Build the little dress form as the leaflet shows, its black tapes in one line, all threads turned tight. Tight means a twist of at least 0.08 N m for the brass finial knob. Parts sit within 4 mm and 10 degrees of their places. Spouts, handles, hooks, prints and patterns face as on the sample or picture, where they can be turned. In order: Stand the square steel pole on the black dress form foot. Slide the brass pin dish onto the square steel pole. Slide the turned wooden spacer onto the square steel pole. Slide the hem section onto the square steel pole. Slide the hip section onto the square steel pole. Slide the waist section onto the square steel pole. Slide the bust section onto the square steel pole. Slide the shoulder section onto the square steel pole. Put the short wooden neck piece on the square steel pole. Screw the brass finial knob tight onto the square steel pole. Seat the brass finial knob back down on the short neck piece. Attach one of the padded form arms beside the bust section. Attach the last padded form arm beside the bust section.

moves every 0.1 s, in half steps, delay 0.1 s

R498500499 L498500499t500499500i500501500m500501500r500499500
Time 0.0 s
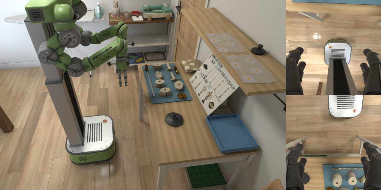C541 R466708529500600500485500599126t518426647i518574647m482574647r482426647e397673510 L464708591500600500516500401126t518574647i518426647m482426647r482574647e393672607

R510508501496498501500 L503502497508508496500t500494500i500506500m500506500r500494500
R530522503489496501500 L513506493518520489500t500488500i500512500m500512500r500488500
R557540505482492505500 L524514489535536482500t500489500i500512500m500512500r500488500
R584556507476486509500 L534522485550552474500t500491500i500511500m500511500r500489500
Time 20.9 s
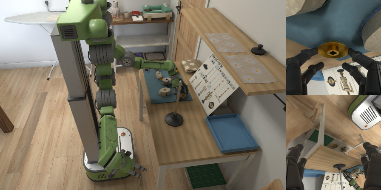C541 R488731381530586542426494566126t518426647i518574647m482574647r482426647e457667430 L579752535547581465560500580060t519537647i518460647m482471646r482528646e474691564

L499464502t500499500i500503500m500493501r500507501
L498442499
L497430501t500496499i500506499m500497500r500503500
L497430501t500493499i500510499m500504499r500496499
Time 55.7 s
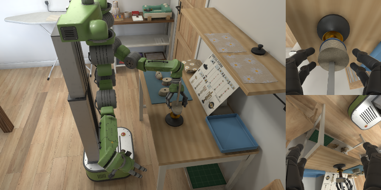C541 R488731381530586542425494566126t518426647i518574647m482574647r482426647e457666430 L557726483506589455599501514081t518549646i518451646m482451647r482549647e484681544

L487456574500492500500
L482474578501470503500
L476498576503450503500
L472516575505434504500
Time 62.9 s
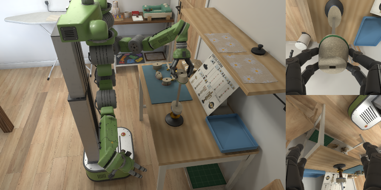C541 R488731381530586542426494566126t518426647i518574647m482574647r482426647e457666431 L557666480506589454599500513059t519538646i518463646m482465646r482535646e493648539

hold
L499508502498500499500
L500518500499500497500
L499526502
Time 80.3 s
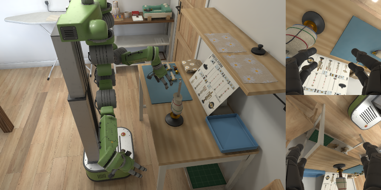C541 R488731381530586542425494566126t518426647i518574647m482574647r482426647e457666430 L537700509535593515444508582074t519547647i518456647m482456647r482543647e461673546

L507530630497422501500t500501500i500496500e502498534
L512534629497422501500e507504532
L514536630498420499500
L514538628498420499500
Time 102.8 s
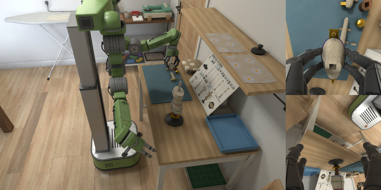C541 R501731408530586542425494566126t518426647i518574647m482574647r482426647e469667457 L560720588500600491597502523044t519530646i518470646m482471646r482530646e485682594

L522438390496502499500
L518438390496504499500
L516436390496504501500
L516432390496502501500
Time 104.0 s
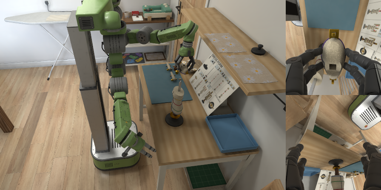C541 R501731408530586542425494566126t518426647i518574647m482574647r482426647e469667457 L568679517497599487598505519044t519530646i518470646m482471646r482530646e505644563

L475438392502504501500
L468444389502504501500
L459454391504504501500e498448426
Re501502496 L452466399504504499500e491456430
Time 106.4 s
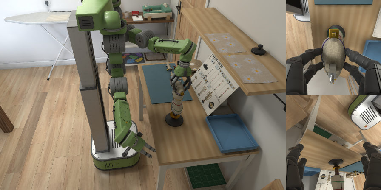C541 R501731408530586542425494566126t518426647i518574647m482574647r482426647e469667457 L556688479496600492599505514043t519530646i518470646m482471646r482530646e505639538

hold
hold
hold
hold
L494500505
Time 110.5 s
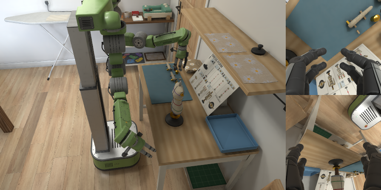C541 R501731408530586542425494566126t518426647i518574647m482574647r482426647e469667457 L571708564503600497556501583030t519523646i518477646m482477647r482523646e496662581

L508554614502464501500
L508554614502464501500
L508552616502464501500
L508550616502464501500
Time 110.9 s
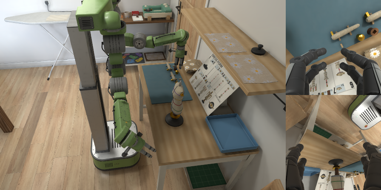C541 R501731408530586542425494566126t518426647i518574647m482574647r482426647e469667457 L573720588503600499532500595030t519523646i518477646m482477647r482523646e495668590

L510548616501464503500
L508548616501464503500
L507544611501464503500
L507540605499466502500
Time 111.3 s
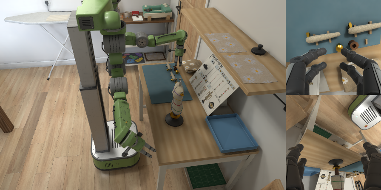C541 R501731408530586542425494566126t518426647i518574647m482574647r482426647e469667457 L576730612501600500506500600030t519523646i518477646m482477647r482523646e498671600

L505530585500474500500
Re500498500 L502520561501482498500e511508526
L499510531501490498500
hold
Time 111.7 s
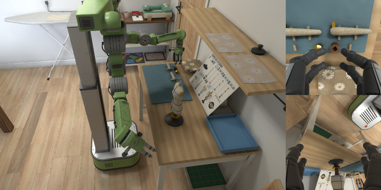C541 R501731408530586542425494566126t518426647i518574647m482574647r482426647e469667457 L577737628500600499488501599030t519523646i518477646m482477647r482523646e502671608

hold
L498498499
hold
hold
hold
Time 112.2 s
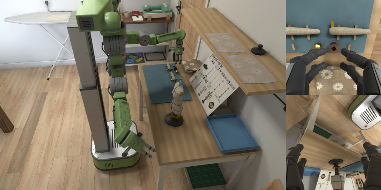C541 R501731408530586542425494566126t518426647i518574647m482574647r482426647e469667457 L577737628500600499488501599030t519523646i518477646m482477647r482523646e502672608

L500498500
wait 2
L497500501
hold
L495512503
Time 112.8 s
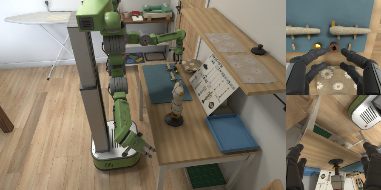C541 R501731408530586542425494566126t518426647i518574647m482574647r482426647e469667457 L577737628500600499488501599030t519523646i518477646m482477647r482523646e502671608

L491532503502500501500
L491554503
L495566503
L497562501
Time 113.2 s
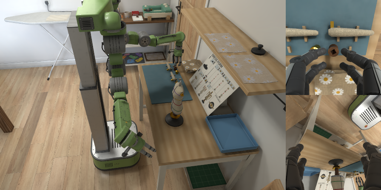C541 R501731408530586542425494566126t518426647i518574647m482574647r482426647e469667457 L576743628500600500488500599030t519523646i518477646m482477647r482523646e502674608

L497548501
L497530501
L497512501
hold
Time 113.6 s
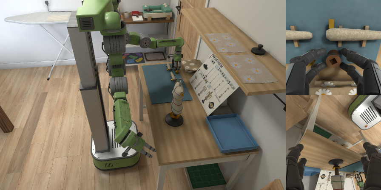C541 R501731408530586542425494566126t518426647i518574647m482574647r482426647e469667457 L576754628499600500488500599030t519523646i518477646m482477647r482523646e503677608

hold
Lt500495500i500504500m500505500r500496500
hold
Li500504500m500505500r500496500
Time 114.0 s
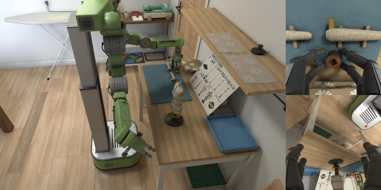C541 R501731408530586542425494566126t518426647i518574647m482574647r482426647e469667457 L576754628500600500488500599029t519523646i518477646m482477647r482523646e503677608

Lt500495500i500504500m500505500r500496500
Lt500495500i500504500m500505500r500496500
Li500504500m500505500r500496500
Lt500495500i500504500m500505500r500496500
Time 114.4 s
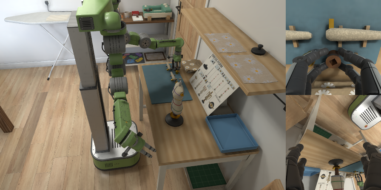C541 R501731408530586542425494566126t518426647i518574647m482574647r482426647e469667457 L576754628500600500488500599017t519516646i518482646m482484647r482518646e503677608

Lt500495500i500504500m500505500r500496500
Lt499500500i500504500m500501500r500496500
Li500502500r500495500
Lt500497499i500503499m500505498r500497499
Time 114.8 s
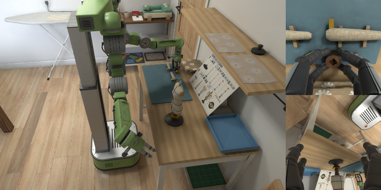C541 R501731408530586542425494566126t518426647i518574647m482574647r482426647e469667457 L576754628500600500488500599010t519512647i518486647m482487647r482514647e503677608

Lt500493498i500505498m500509497r500495498
Lm500508497r500497498
Lm500506498r500497498
L497494501
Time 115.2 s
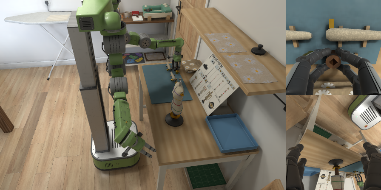C541 R501731408530586542425494566126t518426647i518574647m482574647r482426647e469667457 L576754628500600500488500599007t519511646i518487646m482489646r482512646e503677608

L497484501r500496499
L497470501i500505498
L497456501
L497450501
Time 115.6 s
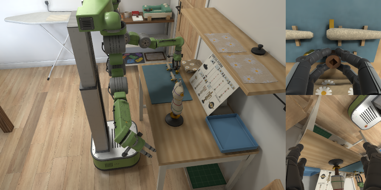C541 R501731408530586542425494566126t518426647i518574647m482574647r482426647e469667457 L576751628500600500488500599007t519511646i518488646m482489646r482512646e502676608

L499448502m500506498
L497460501r500496498
L497478501
hold
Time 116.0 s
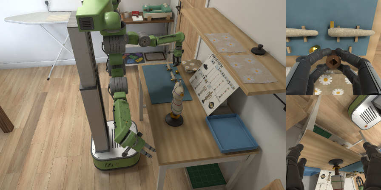C541 R501731408530586542425494566126t518426647i518574647m482574647r482426647e469667457 L576741628500600500488500599006t519511646i518488646m482489646r482512646e502673608

hold
L498490479502502501500
L498480453502506501500
L497468422504508501500
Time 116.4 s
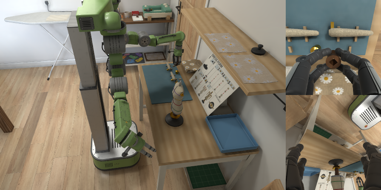C541 R501731408530586542425494566126t518426647i518574647m482574647r482426647e469667457 L576740627500600501488499599006t519511646i518488646m482489646r482512646e501673607

L493458401506510502500
L493450389506512500500
L492450384505512497500
Re500498500 L493448382505512497500e491490449
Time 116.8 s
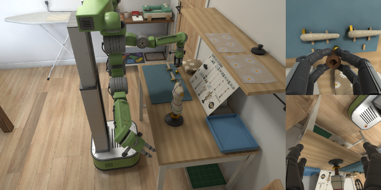C541 R501731408530586542425494566126t518426647i518574647m482574647r482426647e469667457 L575732607500600505495495600006t519511646i518488646m482489646r482512646e499672598

L492446384503512497500
L494444385503512499500
L494444385502514501500
L496440387500514500500
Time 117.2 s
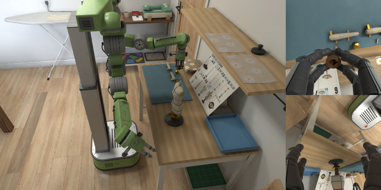C541 R501731408530586542425494566126t518426647i518574647m482574647r482426647e469667457 L574721583503600508504492600006t519511646i518488646m482489646r482512646e496669587

L493440389500512500500
L493438389500512500500
L493438389500512500500
L494436391497512501500
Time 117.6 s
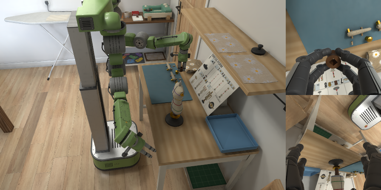C541 R501731408530586542425494566126t518426647i518574647m482574647r482426647e469667457 L573708559504599509513490599006t519511646i518488646m482489646r482511646e499660577

L492436391497512503500
L492434393497510503500
L489432394497510501500
L487430395497510501500
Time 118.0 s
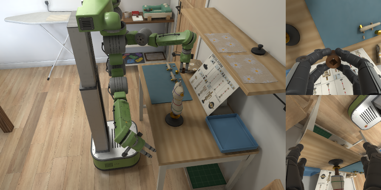C541 R501731408530586542425494566126t518426647i518574647m482574647r482426647e469667457 L572695535503600508522491597006t519511646i518488646m482489646r482511646e503647565

L482430396495510503500
L478428397495510503500
L473428399497512503500
L467430399495512503500
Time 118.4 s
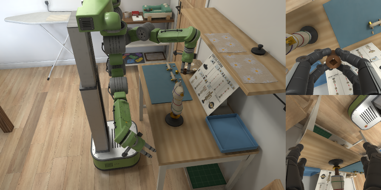C541 R501731408530586542425494566126t518426647i518574647m482574647r482426647e469667457 L569681513501600506529493596006t519511646i518488646m482489646r482511646e506632553

L460434399496510501500
L453444401494508500500
L452456407493508502500e495492442
L459484430493506502500
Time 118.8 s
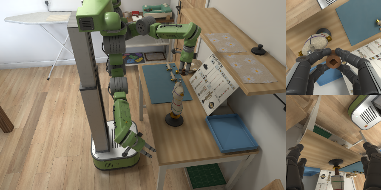C541 R501731408530586542425494566126t518426647i518574647m482574647r482426647e469667457 L562668491500600504536496593006t519511646i518488646m482489646r482511646e505618541

L471508457496504501500
L485514483
hold
L495500503
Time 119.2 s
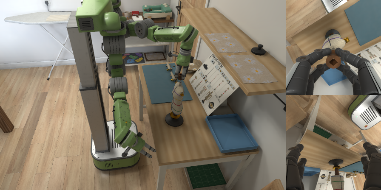C541 R501731408530586542425494566126t518426647i518574647m482574647r482426647e469667457 L556667480499600502539499592006t519511646i518488646m482489646r482511646e504620534

hold
L495498503
hold
L499500504498502499500
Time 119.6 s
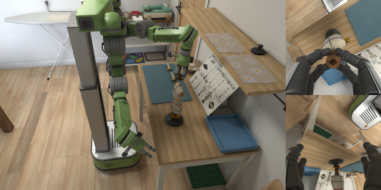C541 R501731408530586542425494566126t518426647i518574647m482574647r482426647e469667457 L555667479499600501539499592006t519511646i518488646m482489646r482511646e504620534

L501504504499504497500
L501510504499506497500
L499516504
L497520503500500500500
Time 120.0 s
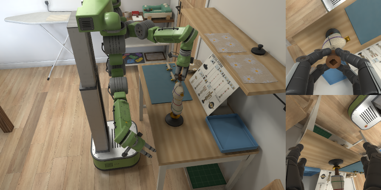C541 R501731408530586542425494566126t518426647i518574647m482574647r482426647e469667457 L556668479500600501541499591006t519511646i518488646m482489646r482511646e504622534

L497522503
L495520503
L495520503
L495520503
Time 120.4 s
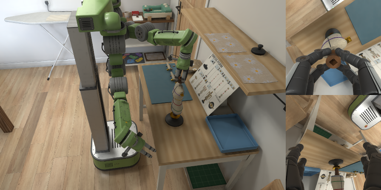C541 R501731408530586542425494566126t518426647i518574647m482574647r482426647e469667457 L556673479500600501541499591006t519511646i518488646m482489646r482511646e504626534

L496522505i500505498m500505498r500497499
L496526505
L497524503
L497520503
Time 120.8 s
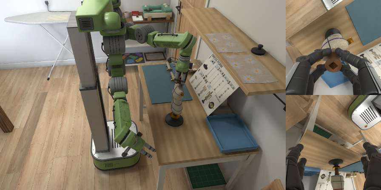C541 R501731408530586542425494566126t518426647i518574647m482574647r482426647e469667457 L556677479500600501541499591005t519510646i518489645m482489646r482511645e504629534

Lt500498499m500504498r500497499
L495500503t500499500i500502500m500503499r500497499
hold
Lt500499500
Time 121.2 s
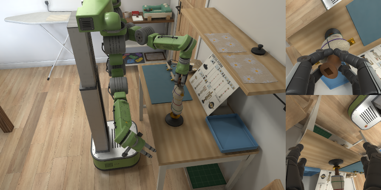C541 R501731408530586542425494566126t518426647i518574647m482574647r482426647e469667457 L556680479500600501541499591000t519507645i518492644m482494644r482508645e504631535

Lt500498501i500500502m500500502r500499502
Li500501502
L494496505t500497501m500501502
Li500504500m500503500r500496500
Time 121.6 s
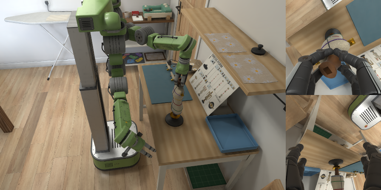C541 R501731408530586542425494566126t518426647i518574647m482574647r482426647e469667457 L556680479500600501541499591000t519506646i518492646m482493646r482508646e504631534

Lt500497499i500505498m500505498r500495498
Lt500494498i500508497m500508497r500492497
hold
Lt500495497m500507497
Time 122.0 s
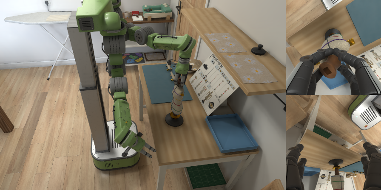C541 R501731408530586542425494566126t518426647i518574647m482574647r482426647e469667457 L556679479500600501541499591000t519505647i518493647m482494647r482507647e504631535

Lt500501498i500502498m500500498r500499498
Lt500512500i500491500m500489500r500510500
Lt500519500i500483500m500481500r500517500
Li500483501m500482501r500517501
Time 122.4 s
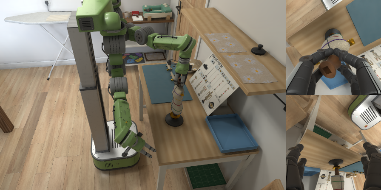C541 R501731408530586542425494566126t518426647i518574647m482574647r482426647e469667457 L556679479500600501541499591000t519508646i518492646m482493646r482508646e504631535

Lt500510500
Lm500495500
hold
hold
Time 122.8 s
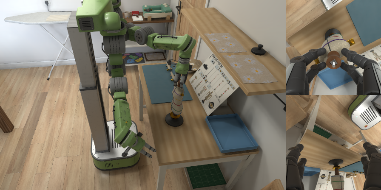C541 R501731408530586542425494566126t518426647i518574647m482574647r482426647e469667457 L556679479500600501541499591033t519525647i518476647m482475647r482525647e504631535

hold
L496472505t500499500i500501500m500501500r500498500
L499446510500498500500
L511434531498488499500
L525448560496474499500t500499500
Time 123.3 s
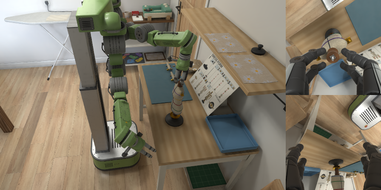C541 R501731408530586542425494566126t518426647i518574647m482574647r482426647e469667457 L557672480500600501540499592031t519524647i518476647m482476647r482524647e504627535

L538482592495456496500
L544516612497442497500
L541544622499436497500
L536556620499434497500
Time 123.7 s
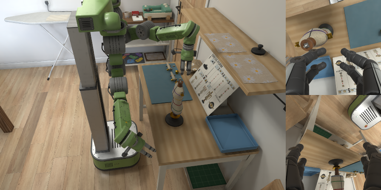C541 R501731408530586542425494566126t518426647i518574647m482574647r482426647e469667457 L566671500503600498507502600030t519523647i518476647m482476646r482523647e505628546

L525564615501436498500
L519568613501438496500
L515570614503440497500
L512572615503442499500
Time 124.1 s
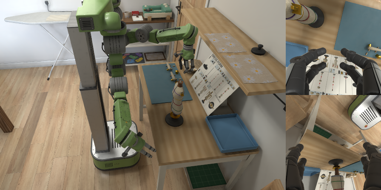C541 R501731408530586542425494566126t518426647i518574647m482574647r482426647e469667457 L572685524506600499461503592030t519523647i518476647m482476646r482523647e503640560

L510570616501442498500
L507572618501442496500
L505570617501442496500
L503568616501442498500
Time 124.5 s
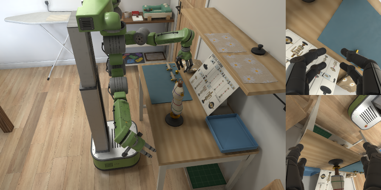C541 R501731408530586542425494566126t518426647i518574647m482574647r482426647e469667457 L574700548507600502427504568030t519523647i518476647m482476646r482523647e499651573

L503568616499440497500
L503566616499440497500
L505564619498440499500
L506560621497442501500
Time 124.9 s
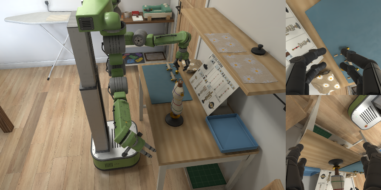C541 R501731408530586542425494566126t518426647i518574647m482574647r482426647e469667457 L575714572507600504405505530030t519523647i518476647m482476646r482523647e496659583

L508560622497442503500
L510558623494442505500
L507554618494444505500
L506548609495448503500
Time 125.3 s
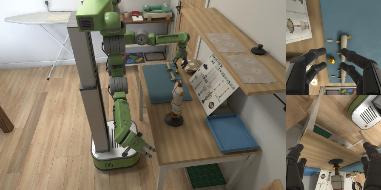C541 R501731408530586542425494566126t518426647i518574647m482574647r482426647e469667457 L578727598501600502401502488030t519523647i518476647m482476646r482523647e499662593

L505536585496458501500
L502524561498470499500
L501510532501484498500
hold
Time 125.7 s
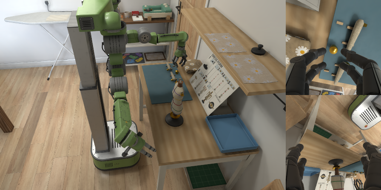C541 R501731408530586542425494566126t518426647i518574647m482574647r482426647e469667457 L579735614500600500408499461030t519523647i518476647m482476646r482523647e503663602

L497498501
hold
L497502501
Re500498500 L496522501e500518500
